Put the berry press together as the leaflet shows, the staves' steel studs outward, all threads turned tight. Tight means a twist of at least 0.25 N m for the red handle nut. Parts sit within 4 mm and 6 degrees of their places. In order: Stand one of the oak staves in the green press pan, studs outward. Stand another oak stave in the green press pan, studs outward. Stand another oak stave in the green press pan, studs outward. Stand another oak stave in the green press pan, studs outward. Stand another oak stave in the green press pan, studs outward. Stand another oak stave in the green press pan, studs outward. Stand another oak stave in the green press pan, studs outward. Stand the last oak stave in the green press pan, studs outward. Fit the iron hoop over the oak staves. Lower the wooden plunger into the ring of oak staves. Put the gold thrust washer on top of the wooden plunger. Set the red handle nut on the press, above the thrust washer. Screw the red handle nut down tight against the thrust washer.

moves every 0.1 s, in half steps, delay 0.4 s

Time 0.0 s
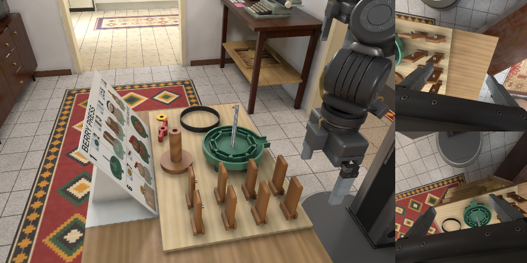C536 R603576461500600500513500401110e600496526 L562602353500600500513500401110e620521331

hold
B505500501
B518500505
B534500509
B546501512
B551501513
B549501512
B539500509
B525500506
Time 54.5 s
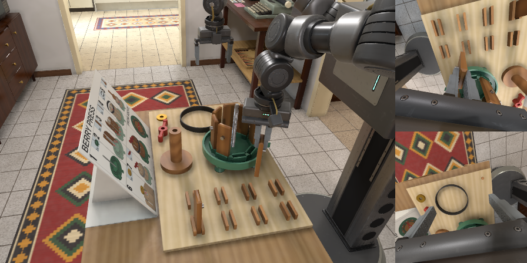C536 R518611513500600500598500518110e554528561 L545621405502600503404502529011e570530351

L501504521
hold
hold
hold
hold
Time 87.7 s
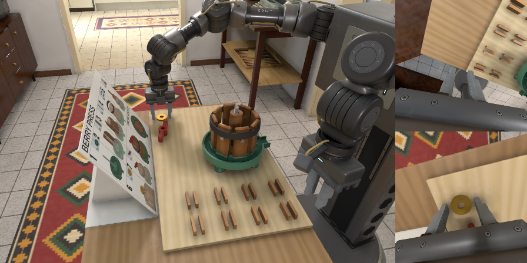C536 R468663496500600500598500518046e520568520 L563615351500600500465500594024e612523320

R500460500
R503428499
R506400496
R519384482
R538390469
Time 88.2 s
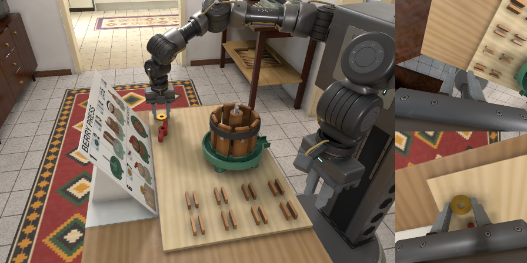C536 R468661496500600500598500518041e520567520 L563615351500600500465500594024e612523320

R560408450
R578428434e518436504
R588440425e519430491
R591446422e518438484
R591446422e519444478
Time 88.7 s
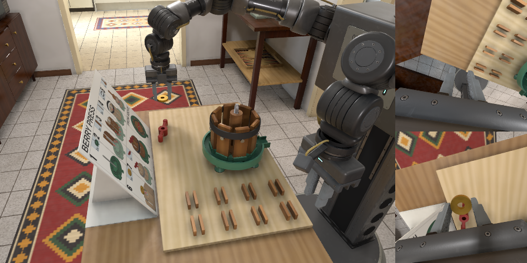C536 R472636492499600500598501518041e522551524 L563615351500600500465500594024e612523320

R590448422e521442468
R589450423e520448461
R592452421e520454456
R595462420e522454446
R596476418e520460441
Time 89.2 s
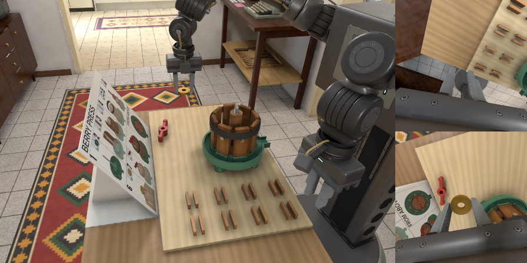C536 R494619473499600500598501518041e528535522 L563615351500600500465500594024e612523320

R592492421e511480437
R585504426e506494437
R563508447
R541508468
R520504485
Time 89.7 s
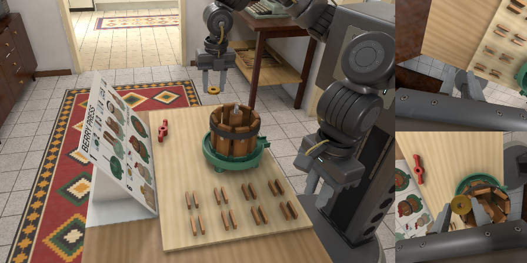C536 R518609452499600500598501518041e533522510 L563615351500600500465500594024e612523320

hold
R501500498
hold
R500500500
R500506500
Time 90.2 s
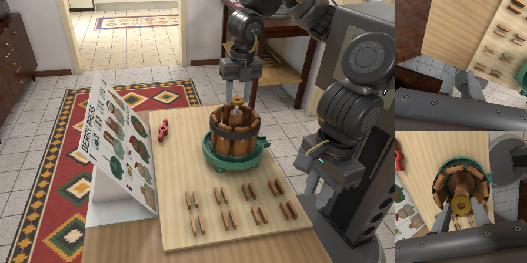C536 R533610440500600500598500518041e534521499 L563615351500600500465500594024e612523320

R500512500
R500518500
R500520500
R502522501
R502522501
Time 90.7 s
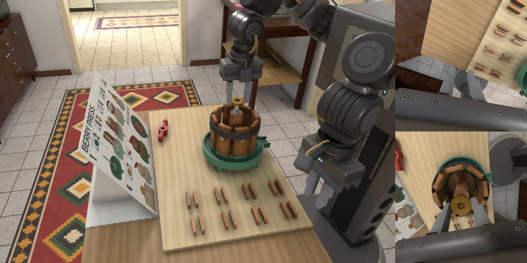C536 R533610439500600500598500518041e534521499 L563615351500600500465500594024e612523320

R500524500
R500522500
R500512500
R500504500
hold
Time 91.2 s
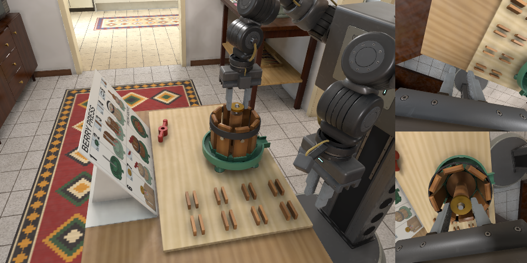C536 R533616440500600500598500518041e532525498 L563615351500600500465500594024e612523320

hold
R500502500500500500511
hold
hold
hold
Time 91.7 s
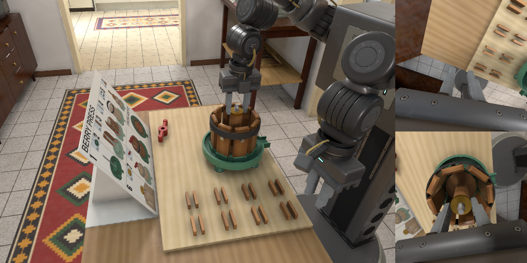C536 R533619440500600500598500518041e531527497 L563615351500600500465500594024e612523320

R500496500
R500482500
R500464500500498500500
R497446503500492500500e520462509
R490440507500478500500e525456513
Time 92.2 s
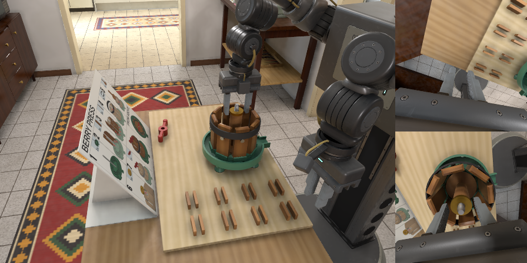C536 R533619439500600500598500518052e531527497 L563615351500600500465500594024e612523320

R476458514500448500500e518470514
R461482518500420500504e511484516
R453498521500406500500e507490514
R451500522500400500500
R452500525500398500500
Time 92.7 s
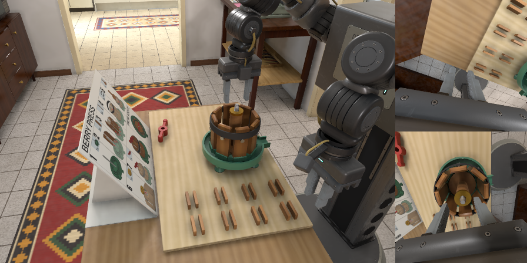C536 R531608440500600500595500531052e535520499 L563615351500600500465500594024e612523320

R455500524500398500500
R452500525499396502500e506488505
R449504526499398502500e499502508
R441518529499400502500e482526512
R431536533500400500500e468548514
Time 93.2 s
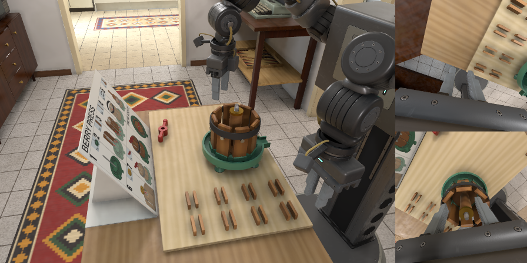C536 R519607446500600500536500593056e536517503 L563615351500600500465500594024e612523320

R422558538500408500500e461564513
R416578541500416500500e458576510
R413584542499426502500e460580506
R416586541499430502500e464582502
R418588542501432503500e468586492
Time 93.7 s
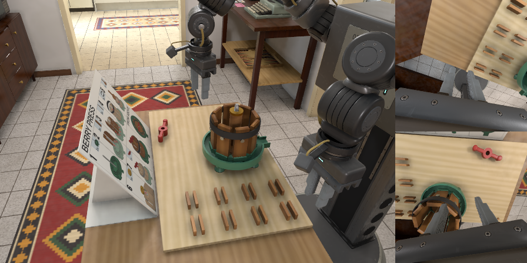C536 R503612454500600500446501584056e533521506 L563615351500600500465500594024e612523320

R419588540501434503500e473588486
R433586532499446502500e479582484
R453580521499464502500e484576482
R475564511499480502500
R493548501
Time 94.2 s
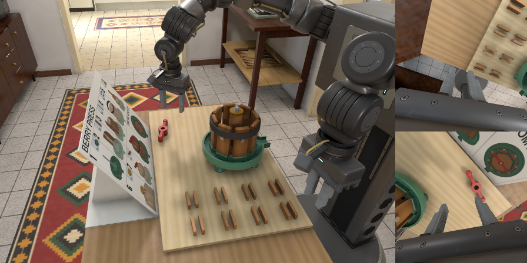C536 R480635465500600500405500532056e523543507 L563615351500600500465500594024e612523320

R501522498
hold
hold
hold
hold
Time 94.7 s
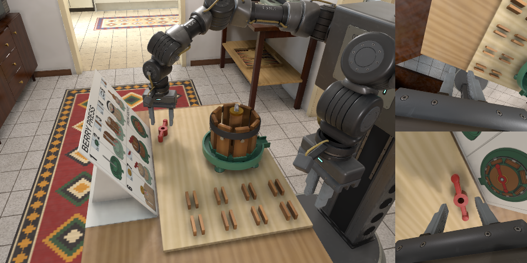C536 R471652470500600500400500509056e520560503 L563615351500600500465500594024e612523320

hold
R500526500
R500550500
R499548502
R499530502500500500460
R502514501502500501460
R502502501502500501460
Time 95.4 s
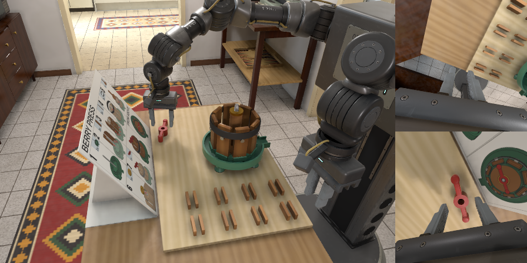C536 R471654470500600499400500509056e519562503 L563615351500600500465500594024e612523320

R500498500500500500460
R500500500500500500465
hold
R500498500
R499484502
